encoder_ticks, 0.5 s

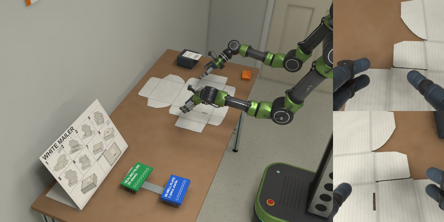R joints 3 19 77 48 -66 62, 732 -173 876, 67 1 -74, 1 -100 0, 92, tips 0 -55 145, 12 54 147, -12 54 147. L joints 4 16 81 47 -67 63, 717 190 877, 67 1 -74, 1 -100 0, 45, tips 0 32 145, 12 -30 147, -12 -30 147. Torso joints 646. Base. Camera 209 1590 2063, 31 -71 -63, -91 -40 0
2081,2265,2921,2591,1299,2755,92,0,-55,145,12,54,147,-12,54,147,2098,2235,2968,2586,1288,2767,45,0,32,145,12,-30,147,-12,-30,147,646,0,0,2048

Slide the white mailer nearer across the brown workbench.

2121,2393,2550,2764,1432,2420,92,0,-55,145,12,54,146,-12,54,146,2092,2330,2652,2731,1482,2508,46,0,32,146,12,-31,147,-12,-31,147,646,0,0,2048
